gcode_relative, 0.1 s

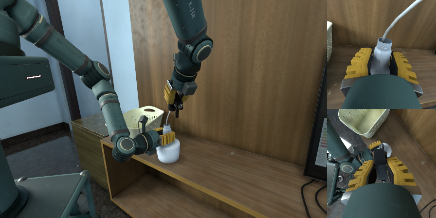R 550 195 280, -19 56 -80, 95 31 0, 18. L 522 278 112, 81 58 -5, 58 -81 0, 36. Camera 462 -367 411, 8 96 -28, 99 -10 -6

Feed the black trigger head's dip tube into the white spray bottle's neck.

T1 G91 G1 X-2.7 Y8.4 Z-3.7 A-3.5 B-0.9 C0.1 S6.6
T2 G91 G1 X0.0 Y0.1 Z0.0 A0.0 B0.0 C0.0 S3.5
